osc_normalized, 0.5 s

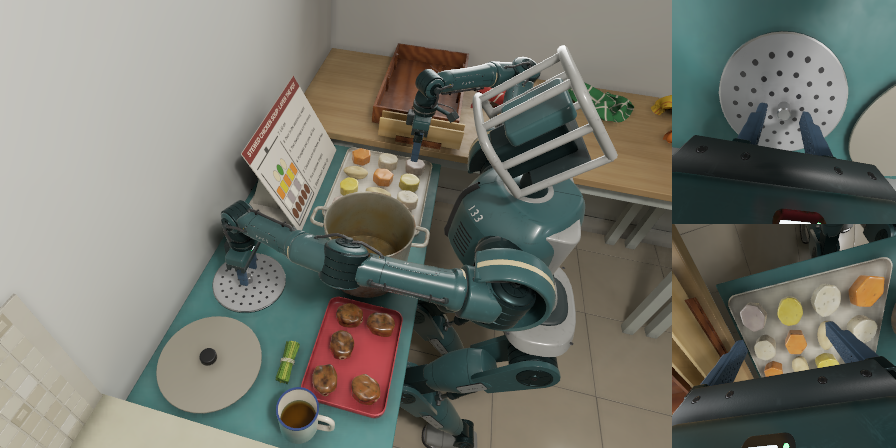R 278 -364 160, 0 0 -100, 0 100 0, 110. L 631 148 39, 0 1 -100, 1 100 1, 46. Base. Camera 252 782 985, 16 -67 -73, -97 -26 3

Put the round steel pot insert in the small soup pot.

[0.000, 0.000, 0.000, 0.000, 0.000, 0.000, -1.00, -0.001, -0.005, -0.090, 0.000, 0.004, 0.000, 0.81, 0.000, 0.000, 0.000]
